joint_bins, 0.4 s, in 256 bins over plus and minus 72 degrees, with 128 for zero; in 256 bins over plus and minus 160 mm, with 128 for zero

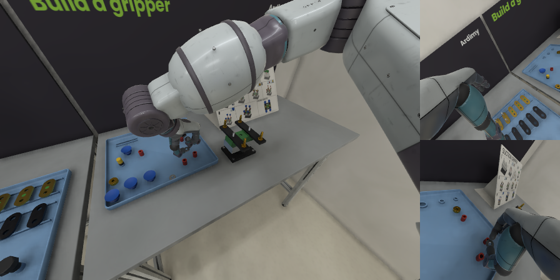R joints 146 23 -114 122 81 -98 148, 613 -36 66, 1 1 -100, 60 -80 0, 7, tips 24 37 134, 27 74 135, 9 54 83. L joints 44 82 37 115 88 -104 21, 505 547 357, 0 0 -100, -100 0 0, 119, tips 21 14 152, 30 -130 154, 6 -130 154. Torso joints 364. Base. Head -15 42. Camera 238 -22 441, 72 -19 -67, -26 -97 0

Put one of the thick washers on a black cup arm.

135 143 128 131 139 119 136 0 128 128 128 128 128 128 128 128 127 128 128 128 128 128 128 128 255 128 128 128 128 128 128 128 128 128 128 128 128 128 128 128
